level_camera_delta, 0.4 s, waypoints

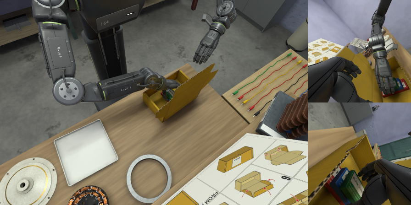R 135 731 444, 31 91 -29, 78 -8 62, 61, tips 12 2 104, 18 76 105, 3 76 106, -10 77 102, -23 78 91. L 228 560 536, -20 93 -31, 50 37 78, 62, tips 13 -2 104, 17 -76 105, 4 -77 105, -10 -77 102, -23 -78 90. Base. Camera 778, 5 88 48, 100 -6 0

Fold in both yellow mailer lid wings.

R479435519501501500501t499501500i500500500m500500500r500500500l500500500 L500500500500500500501i500500500m500500500r500500500l500500500 B500500500
